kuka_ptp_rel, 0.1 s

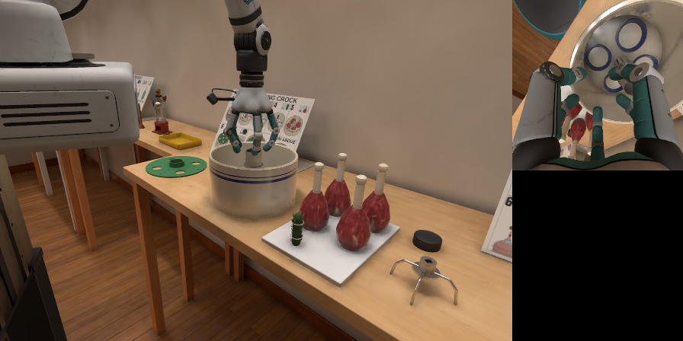R joints -35 32 119 -1 30 22, 427 253 1049, -1 -2 -100, 97 23 -2, 63, tips 0 -40 147, 37 -12 146, 23 32 146, -23 32 146, -38 -12 147. Torso joints 891. Base. Camera 170 -446 1269, 34 87 -36, 93 -36 2

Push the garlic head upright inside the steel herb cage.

PTP_REL {A1 -2.15, A2 1.05, A3 -2.17, A4 0.05, A5 0.93, A6 3.87}
GRIP(63.3)
